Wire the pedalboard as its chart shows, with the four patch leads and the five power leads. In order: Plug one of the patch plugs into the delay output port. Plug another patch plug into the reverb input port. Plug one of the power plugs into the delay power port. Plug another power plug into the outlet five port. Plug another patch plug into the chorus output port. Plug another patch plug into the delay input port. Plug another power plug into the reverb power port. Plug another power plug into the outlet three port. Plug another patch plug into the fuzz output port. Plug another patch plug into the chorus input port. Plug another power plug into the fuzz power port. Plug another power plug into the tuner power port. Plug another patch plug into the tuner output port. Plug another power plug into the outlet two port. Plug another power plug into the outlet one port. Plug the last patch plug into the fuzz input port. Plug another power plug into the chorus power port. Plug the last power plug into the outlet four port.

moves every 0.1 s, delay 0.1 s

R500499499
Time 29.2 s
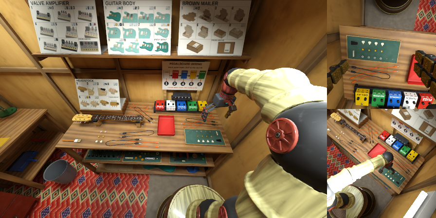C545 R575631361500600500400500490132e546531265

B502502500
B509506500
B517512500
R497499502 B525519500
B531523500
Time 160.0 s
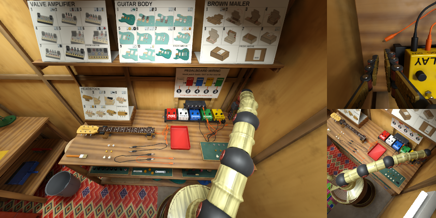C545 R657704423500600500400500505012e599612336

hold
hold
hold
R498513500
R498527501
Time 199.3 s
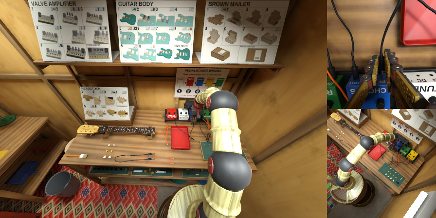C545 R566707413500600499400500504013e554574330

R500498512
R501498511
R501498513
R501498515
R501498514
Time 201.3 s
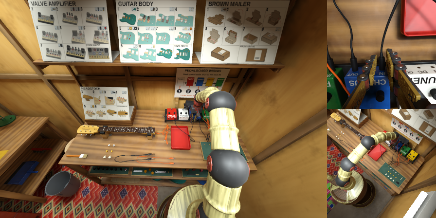C545 R567707417500600500400500504021e554576332

hold
hold
R500483498
R498467496
R487457491500501500500
R473460487
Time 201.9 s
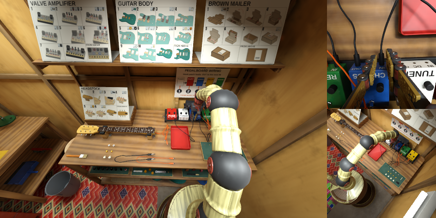C545 R566698416500600500400500505021e553572328

R456473489500501499500
R444488492500502500500
R438497494499502500500
R438499495
R439500494500501501500
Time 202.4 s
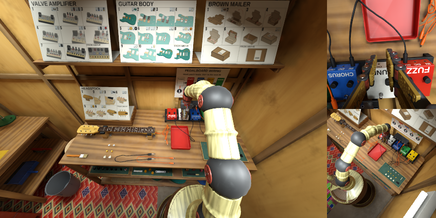C545 R539689413501600500400501507021e542564322

R442499493500502501500
R450499494
R459499496500501501500
R472500497
R482499498
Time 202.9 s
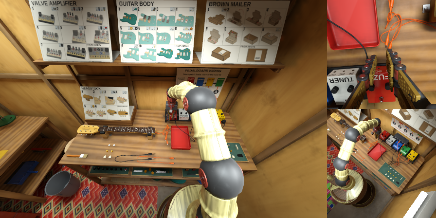C545 R512689411501600500400501510021e529564322

R489498498
R493498499
hold
R500498499
R501498499
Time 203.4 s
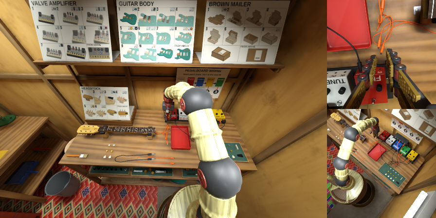C545 R507690410500600500400500510021e526565322

hold
hold
hold
R502498499
R503498499
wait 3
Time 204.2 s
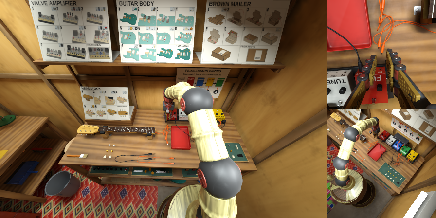C545 R507690410500600500400500510021e526565322

R501516505500503500500
R501535511500506500500
R502550514500507500500
R502551513501506500500
R502542506501504500500
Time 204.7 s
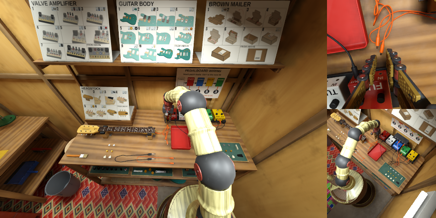C545 R507706415500600499402500518021e525573329

R501528501
R501517499
R501511498
R501505499
hold
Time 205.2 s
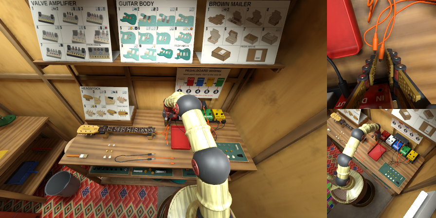C545 R507719416500600500402500520021e524583335

hold
hold
R501498499500500500480
hold
hold
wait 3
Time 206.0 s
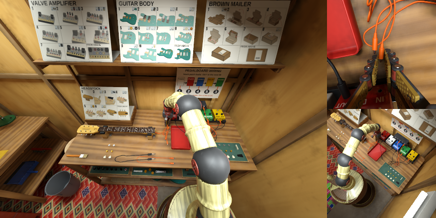C545 R507719416501600500402501520011e524583335

hold
hold
hold
hold
hold
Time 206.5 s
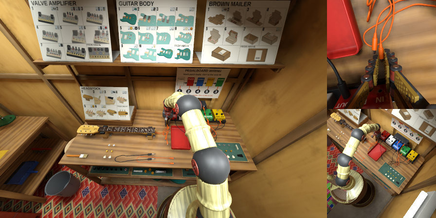C545 R507719416501600500402501520010e524583335

hold
R500498500
hold
R500498499
hold
R500498499
hold
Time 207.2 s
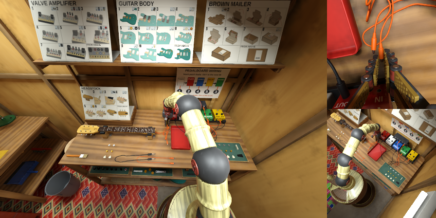C545 R507719416501600500402501520010e523583335

hold
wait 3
R491497498500495500500
R480496498500489500500
R477498498500489500500
R482501497500492501500
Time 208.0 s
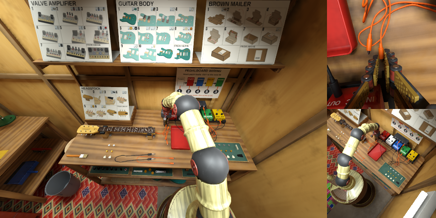C545 R502719416501600500401501512010e521584335

R491501498500496501500
hold
hold
hold
R501499499500500500510
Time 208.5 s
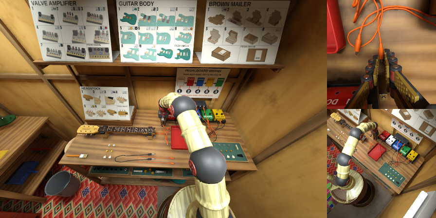C545 R497719416500600500400500505010e518585335

hold
hold
hold
hold
hold
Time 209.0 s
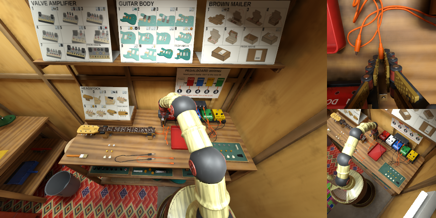C545 R497720416500600500400500505011e518585335

hold
hold
hold
hold
R502484498500502500500
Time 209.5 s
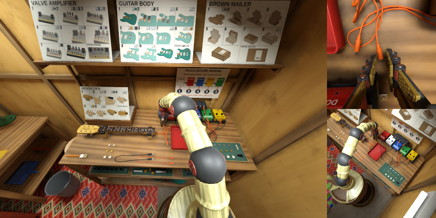C545 R497720416500600500400500505020e519585335

R505471497500505500500
R513465492501508500500
R521470486500511500500
R521478487500509500500
R518488490500506500500
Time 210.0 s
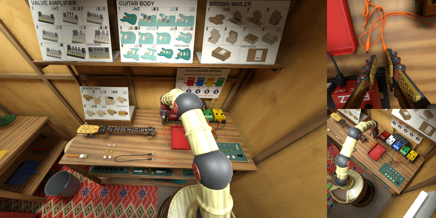C545 R502707413500600501401500516020e522575329

R513494493499503500500
R509495495
hold
hold
hold
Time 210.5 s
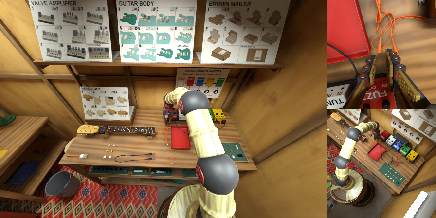C545 R508704410500600500402500522020e525571326

hold
R501512490500505500497
R500525482500508500500
R500530484500506500500
R500524493501503500500
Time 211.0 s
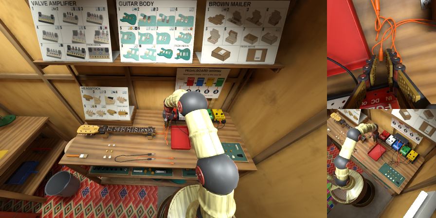C545 R507711405500600500404500529017e524572327

R501518497
R501511499
hold
R501499499
hold
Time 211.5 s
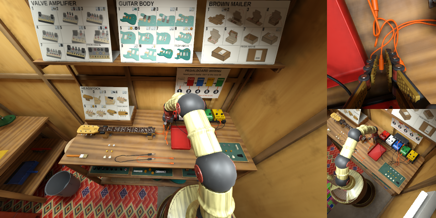C545 R507719404500600500405500530017e524576329

R501499499
R501499499500500500483
hold
hold
hold
hold
